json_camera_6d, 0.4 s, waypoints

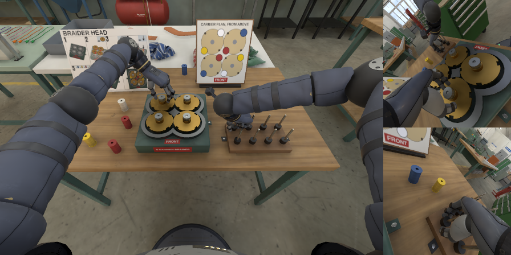R 181 -2 673, 0 61 79, 85 -42 33, 23, tips 15 27 125, 24 64 126, 7 65 126, -10 41 66, -22 40 59. L -131 -131 692, 1 62 79, -96 -21 17, 43, tips 17 -19 125, 24 -79 125, 5 -74 125, -10 -42 60, -22 -41 55. Base. Head 0 52. Camera 570, 0 -62 -79
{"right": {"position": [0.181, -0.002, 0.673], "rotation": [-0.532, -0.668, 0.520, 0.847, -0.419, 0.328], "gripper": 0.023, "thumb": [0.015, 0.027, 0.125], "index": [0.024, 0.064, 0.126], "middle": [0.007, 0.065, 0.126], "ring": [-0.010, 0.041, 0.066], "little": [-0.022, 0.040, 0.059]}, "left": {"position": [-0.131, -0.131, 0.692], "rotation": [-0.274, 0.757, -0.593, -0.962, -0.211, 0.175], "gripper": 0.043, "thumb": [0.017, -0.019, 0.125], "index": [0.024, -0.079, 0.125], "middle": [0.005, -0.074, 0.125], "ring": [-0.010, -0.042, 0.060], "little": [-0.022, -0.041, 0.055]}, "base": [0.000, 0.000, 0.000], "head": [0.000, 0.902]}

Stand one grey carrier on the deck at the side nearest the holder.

{"right": {"position": [0.181, -0.001, 0.672], "rotation": [-0.529, -0.667, 0.525, 0.849, -0.414, 0.329], "gripper": 0.005, "thumb": [0.016, 0.042, 0.120], "index": [0.023, 0.053, 0.123], "middle": [0.006, 0.058, 0.123], "ring": [-0.010, 0.041, 0.064], "little": [-0.021, 0.040, 0.057]}, "left": {"position": [-0.137, -0.142, 0.672], "rotation": [-0.265, 0.757, -0.597, -0.964, -0.208, 0.163], "gripper": 0.047, "thumb": [0.016, -0.015, 0.125], "index": [0.024, -0.078, 0.125], "middle": [0.007, -0.078, 0.125], "ring": [-0.010, -0.039, 0.065], "little": [-0.021, -0.039, 0.059]}, "base": [0.000, 0.000, -0.001], "head": [0.001, 0.902]}
